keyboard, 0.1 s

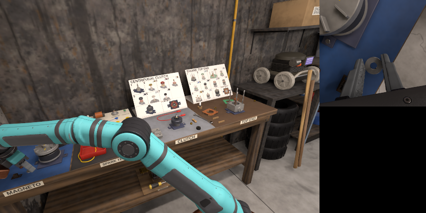R -631 529 561, 14 96 26, 88 0 -48, 27. Base. Camera 583, -3 42 91, 100 6 0

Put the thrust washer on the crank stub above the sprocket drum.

> d26 r7 w5 x4
